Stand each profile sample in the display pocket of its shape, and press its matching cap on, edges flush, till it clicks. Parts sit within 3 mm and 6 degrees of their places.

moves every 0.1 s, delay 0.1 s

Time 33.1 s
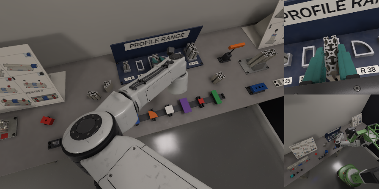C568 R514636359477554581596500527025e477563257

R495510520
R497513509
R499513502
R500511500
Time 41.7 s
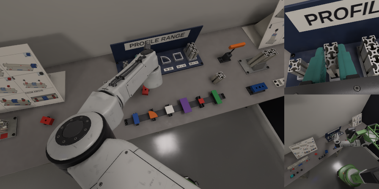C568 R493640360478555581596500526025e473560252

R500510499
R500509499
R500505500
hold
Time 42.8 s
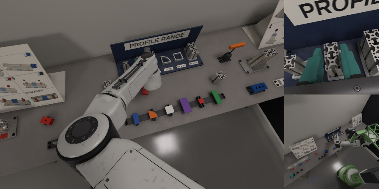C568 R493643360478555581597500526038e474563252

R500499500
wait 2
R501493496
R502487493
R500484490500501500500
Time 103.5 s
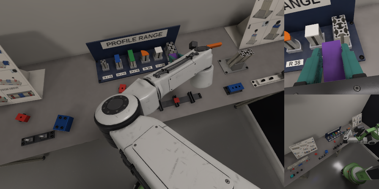C568 R540633363479558579597500525037e489568268

R507503523
R503502511
R501501504
R501500501
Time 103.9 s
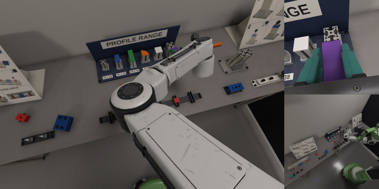C568 R542634368479557579597500525037e494568272

hold
hold
hold
R497499509
R494499520
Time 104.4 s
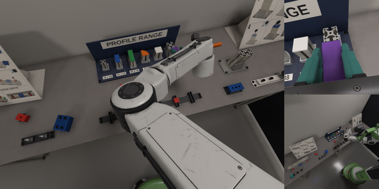C568 R542634368480557579597500525037e494567272

R492500528
R492500529
R493502524
R495504516
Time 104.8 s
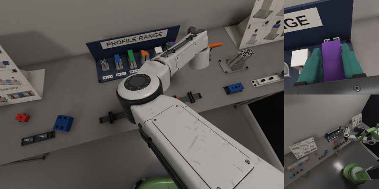C568 R538635380479557579597500525037e499565278

R498506507
R500508502
R500508500
R499506500
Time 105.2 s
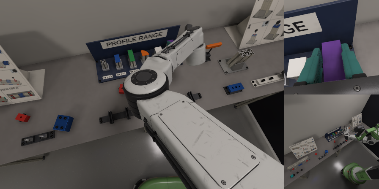C568 R538638382480557579597500525037e501566279

R500503499
hold
hold
hold
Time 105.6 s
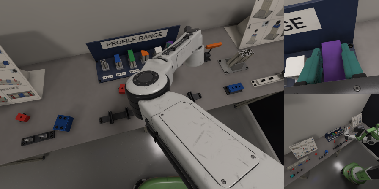C568 R538639382480557579597500525037e501567278

R500503500
R500506500
R500507500
R500508499
hold
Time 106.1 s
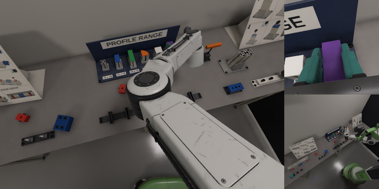C568 R538640383480557580597500525037e502568278

R499508500
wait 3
R499504500498500500516
R499501500
hold
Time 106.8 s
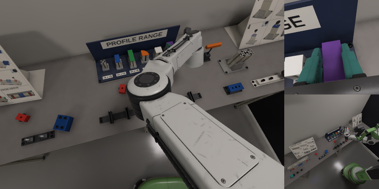C568 R538640382480557579597500525041e502567278

R500499500
R501498499500500500500
hold
hold
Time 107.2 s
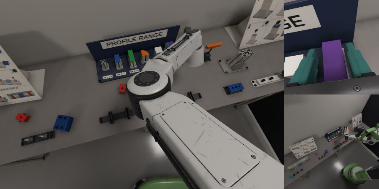C568 R538640382480557579597500525053e502567279

R500500500
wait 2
R501493496
R502487492
R502484488
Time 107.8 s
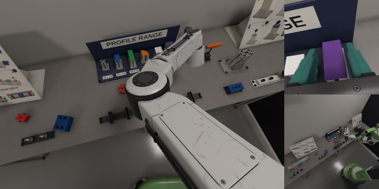C568 R538636380480558579597500525053e500566278

R502487483500500500488
R502493471
R502499458
R502504447
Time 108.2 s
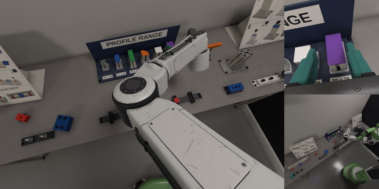C568 R539634366480557579597500525050e492567271

R503506441
R503508439
R503508439501499501500
R502509439
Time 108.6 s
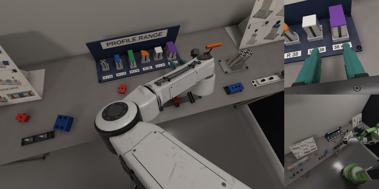C568 R540637344480557580597500525041e484572258

R503509438e488512466
R502509438e489511466
R503510439e491509469
R503510444e493507473
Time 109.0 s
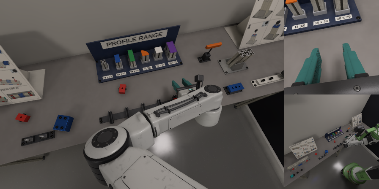C568 R541640318479557580597500525041e479576244

R502510450e495506478
R501508463e497504485
R501505477e498503491
R501503489
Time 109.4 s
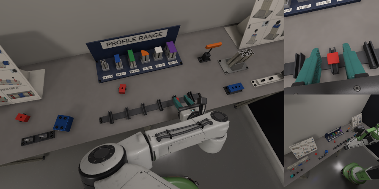C568 R542644302479557580597500525041e478578237

R500502495
hold
hold
hold
R498507507
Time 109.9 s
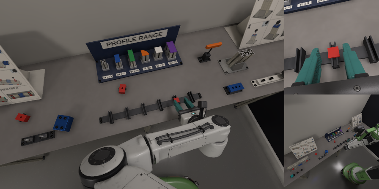C568 R542644301479557580597500525041e478578236

R496514513
R496515515
R498512512500500499472
R499507507
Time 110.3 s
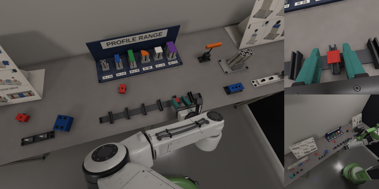C568 R541650306479557580597500526041e480579238

R499503502
hold
R500500500
hold
